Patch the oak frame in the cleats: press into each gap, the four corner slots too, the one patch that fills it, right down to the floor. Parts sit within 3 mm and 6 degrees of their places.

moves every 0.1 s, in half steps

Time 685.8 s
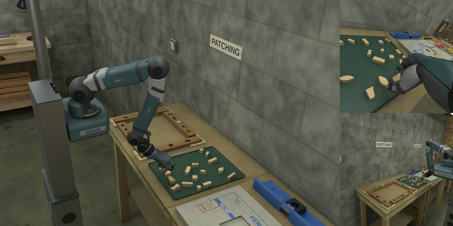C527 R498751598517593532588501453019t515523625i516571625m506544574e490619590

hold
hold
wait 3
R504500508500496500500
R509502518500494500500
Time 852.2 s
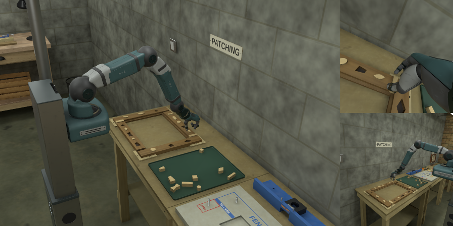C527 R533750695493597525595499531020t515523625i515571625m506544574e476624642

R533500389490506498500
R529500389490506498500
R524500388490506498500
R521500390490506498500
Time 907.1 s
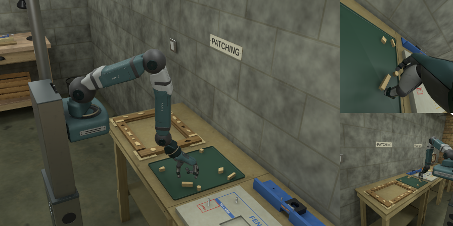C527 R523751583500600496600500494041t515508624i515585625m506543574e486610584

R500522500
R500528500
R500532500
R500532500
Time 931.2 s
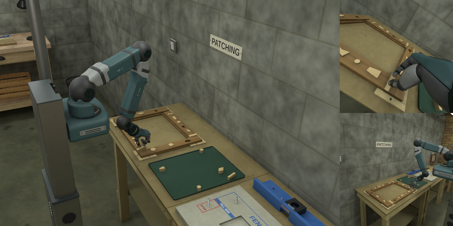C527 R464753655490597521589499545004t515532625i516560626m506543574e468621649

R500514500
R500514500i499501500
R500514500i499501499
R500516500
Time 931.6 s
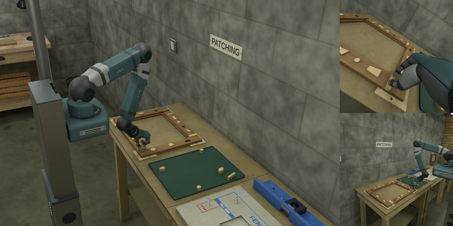C527 R464755655490597521589499545004t515533625i516561626m506543574e468623650

hold
Rt499499500
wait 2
Ri499501501
Rt499500500i500502501
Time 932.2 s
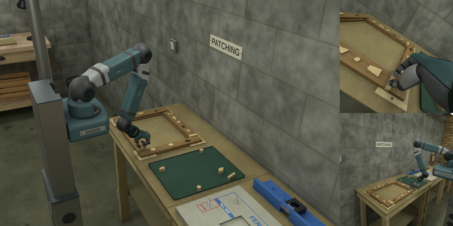C527 R464756655490597521589499545004t516533624i516561625m506543574e468623650

Rt499504499i500499500m500500498
Ri500498499m500500497
Rt499503499m500500497
R500510500m500500497
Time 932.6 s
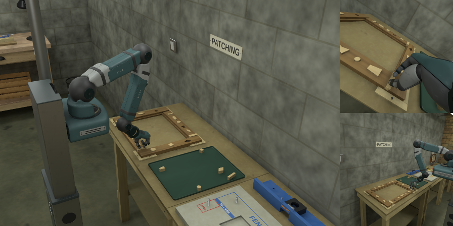C527 R464756654490597521589500545002t516534624i516559624m506544572e469623650

R502512501m500500497
R502514501
R502514501m500500498
R502514501
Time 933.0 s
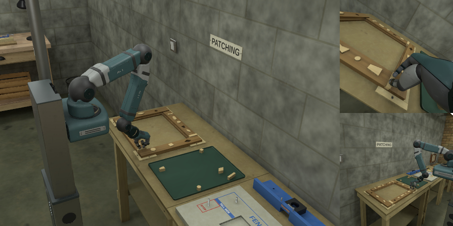C527 R464756654490597521590500545001t516535623i516559624m506544569e469624650

Rt499501500
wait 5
R503514502
R503516502
R503518502
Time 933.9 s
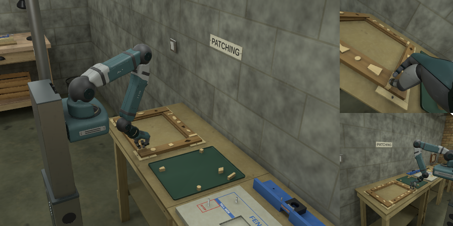C527 R463756654490597521589500545001t517536623i516559624m506544568e469624650

R503520502
hold
hold
hold
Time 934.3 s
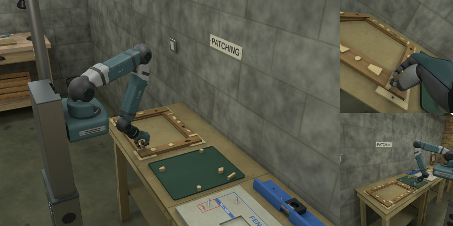C527 R463756654490597521589500545000t517536623i516559624m506544568e469624650

hold
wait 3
R503502502t499500501i500501501
R508484503t499496501i500504501m500500502
R525468510495496497500t498491501i499508501m500501503
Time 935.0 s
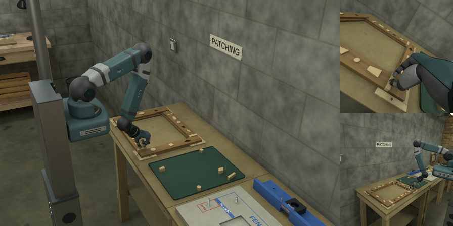C527 R465754655490597520589500545003t516534624i516561625m506544569e468622650

R543458515492492494500t499490501i499508501m500501504
R572470523486488492500i499506500m500500502
R594488529482486490500m500500502
R609498529481484489500
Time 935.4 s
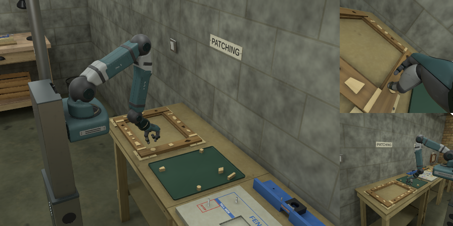C527 R480750660495599509585500553015t515526625i515568625m507544573e468611644

R612500522480482486500m500500501
R616498515480482486500m500499501
R618500509480484486500
R620500503483484486500
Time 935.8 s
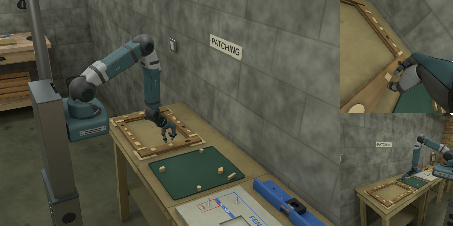C527 R504750663503600495578500563016t515525625i515568625m507544574e472609638

R620502496483484483500
R620502489483484483500
R621502484483484483500
R618504477483486483500
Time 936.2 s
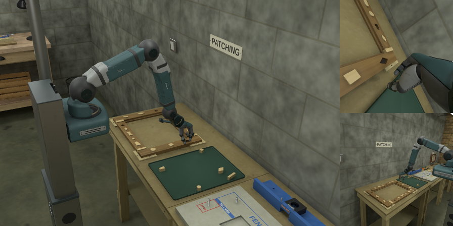C527 R529750660516597484570500571016t515525625i515568625m507544574e478614632

R610504474485488483500
R585502476489490485500
R556500483492494490500
R527500489
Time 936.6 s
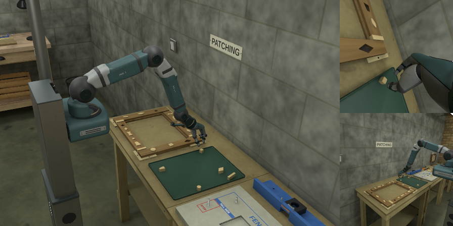C527 R546750656525594478566500575016t515525625i515568625m507544574e482619628

hold
R501500498
hold
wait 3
R498504499497494498500
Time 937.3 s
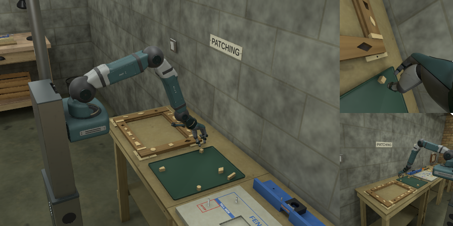C527 R546750656526594478566500575016t515525625i515568625m507544574e482620628

R496508499493490493500
R494518498492488490500
R496528499494490491500
R498536499496494495500
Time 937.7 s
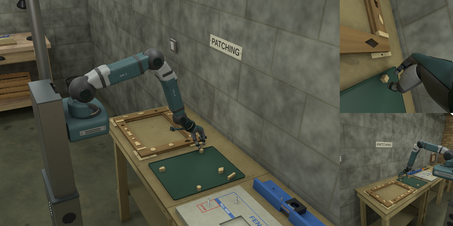C527 R545755656533591476559500580016t515525625i515568625m507544574e483623628

R500536500
R500530500
R498520499
R498510499
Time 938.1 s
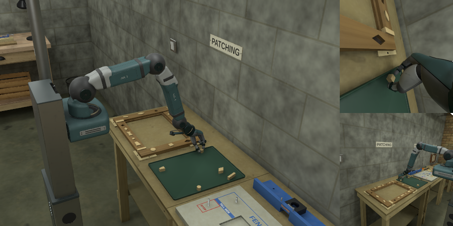C527 R545760655533591476559500581016t515525625i515568625m507544574e484628629

R500502500
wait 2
Rt500506500i500496501
hold
Rt500506500i500495500
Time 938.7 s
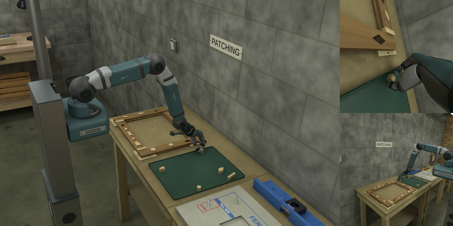C527 R545760655533591476559500581012t515528625i515567626m507543574e484629629

Rt500506500i501492500
Rt500505500i501493500
Rt500501499i500498499
Rt501505498i501495498m500500499
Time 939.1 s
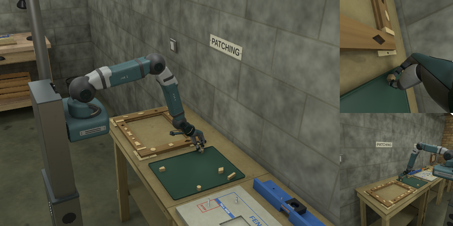C527 R545760655533591476559500581006t515532625i515562627m507543574e484629629

Rm500500497
Rt501506499i501495499
Rm500500497
hold
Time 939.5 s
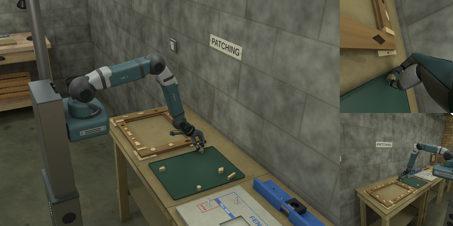C527 R545760655533591476559500581005t515532625i516562626m507544571e484629629

Rm500500497
hold
hold
R500486500
R500472500
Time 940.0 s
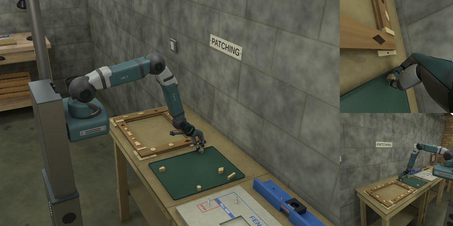C527 R545759655533591476559500581005t515532625i516562626m507544568e484628629

R500456500
R499450494
R499462477500504500500
R496482456500508500500
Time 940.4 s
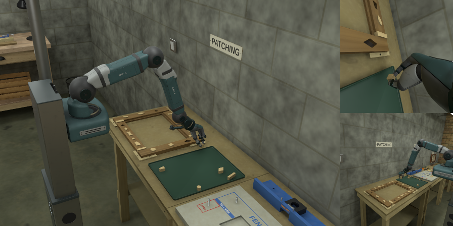C527 R545750654533591476560500580005t515533625i516562626m507544568e483620627

R495496438500510500500
R494504432499510502500
R495522451499508502500
R498540474500504500500
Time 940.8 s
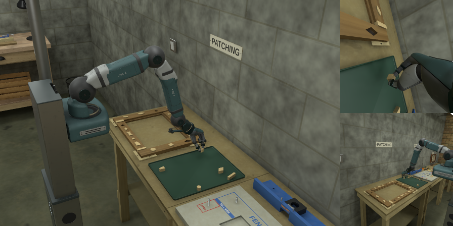C527 R544751643531591473565500576005t515533625i516562626m507544568e484619622

R501548491
R500542497
R498526499
R498512499502502501500
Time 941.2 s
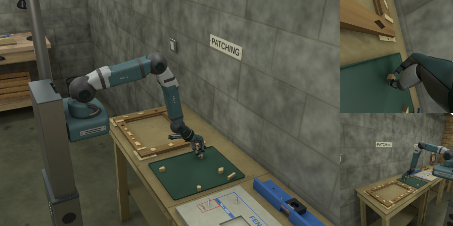C527 R544760641531591473566500575005t515533625i516562626m507544568e487626622

R503502500505506503500
R503500500509512508500
R504500498512520514500
R504500498516526516500
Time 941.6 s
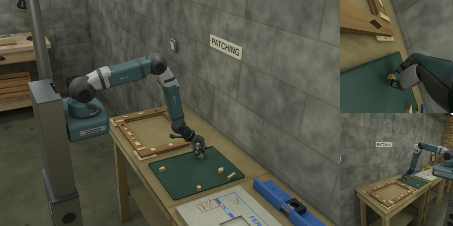C527 R544760641524594476572500570005t515533625i516562626m507544568e487626622

R504500498519530515500
R505500496520530514500
R505500496520532514500
R502500497521532512500
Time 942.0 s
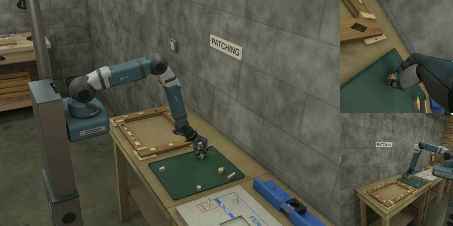C527 R544760641509598485585500552005t515533625i516562626m507544568e487626620

R502500497519530511500
R502500497520530509500
R503502495521532508500
R502502494520532507500
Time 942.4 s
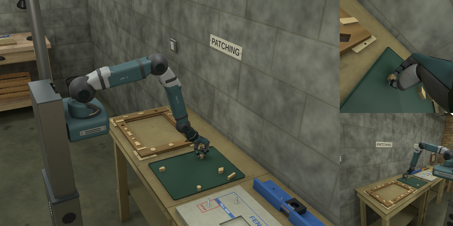C527 R544760641501600497594500535005t515533625i516562626m507544568e488626619

R501502496521530505500
R501500496521530505500
R499502494522530503500
R499502494523530502500
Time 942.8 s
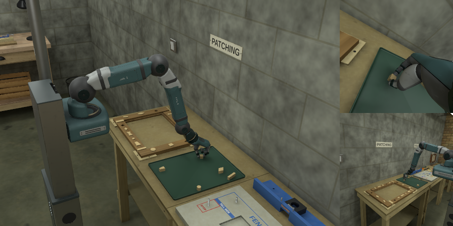C527 R544761640499599514599500510005t515533625i516562626m507544568e488626617

R498502496524530500500
R499502494524530500500
R499504494526530498500
R497504493524528497500
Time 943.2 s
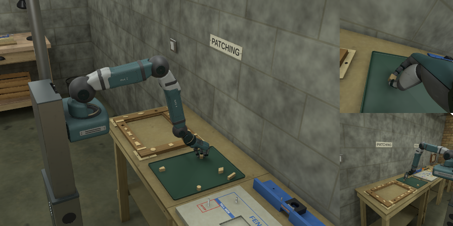C527 R544761640504595531599500489005t515533625i516562626m507544568e489628616

R496502495525526496500
R498502496523524494500
R498502496518518495500
R497502498512510496500
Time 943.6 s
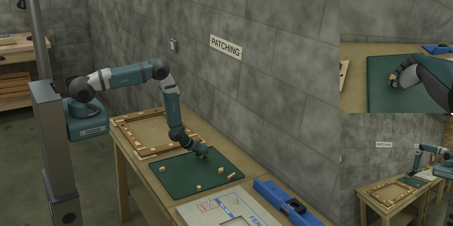C527 R544761640513589545596500472005t515533625i516562626m507544568e490630616

R498494499
R500484500
R502474501500500500500
R500472500
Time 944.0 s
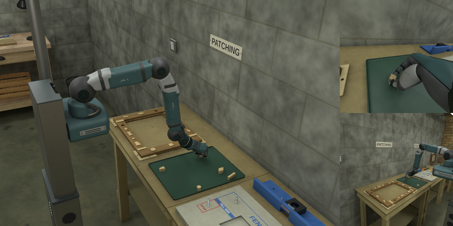C527 R544758640515587546596500470005t515533625i516562626m507544568e489628616

R500480500
hold
hold
hold
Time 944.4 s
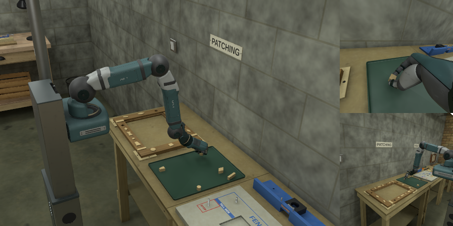C527 R544756640515587546596500470005t515533625i516562626m507544568e489626616

R493482517500496500500
R485466536500492500500
R468468568497484500500
R450480592497476500500
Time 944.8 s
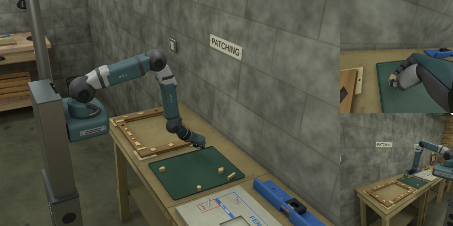C527 R539751649511588547598500478005t515533625i516562626m507544568e486621619

R438492606497472500500
R432496611497472500500
R425500611497470500500
R420500608497470500500
